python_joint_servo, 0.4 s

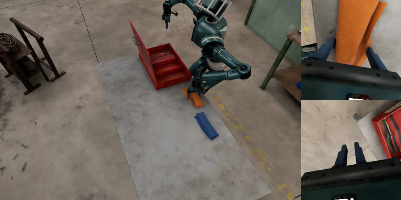R joints 100 67 -84 124 102 -100 58, 360 -268 186, 0 0 -100, -1 100 0, 20. L joints 82 125 -107 137 76 -71 -56, 169 441 15, 0 -1 -100, 94 33 0, 88. Torso joints 334. Base. Camera 471 1518 1319, 3 -62 -78, -100 -1 -3
right.servo_j([1.753, 1.169, -1.474, 2.158, 1.778, -1.750, 1.005])
right.gripper.move(0.020)
left.servo_j([1.430, 2.173, -1.862, 2.399, 1.322, -1.236, -0.977])
left.gripper.move(0.088)
torso.move(0.334)
base.move(0.000, 0.000, 0.000)

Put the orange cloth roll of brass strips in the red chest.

right.servo_j([1.754, 1.168, -1.474, 2.158, 1.779, -1.751, 1.005])
left.servo_j([1.427, 2.172, -1.870, 2.399, 1.314, -1.227, -0.975])
left.gripper.move(0.082)
